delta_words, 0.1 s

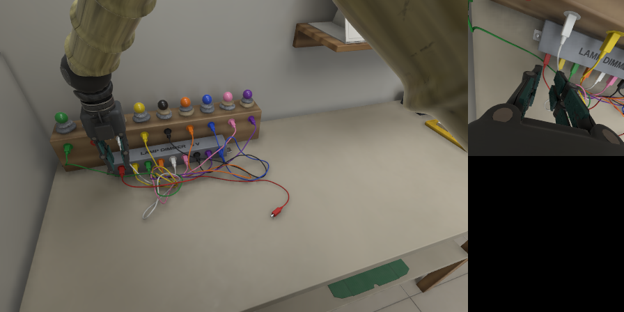R -280 447 492, 0 100 0, 94 0 33, 25. Base. Camera 1351, 2 66 75, 100 -4 0

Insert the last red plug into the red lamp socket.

R right 53 up 8 near 18 ccw 10 open 6 B500500500
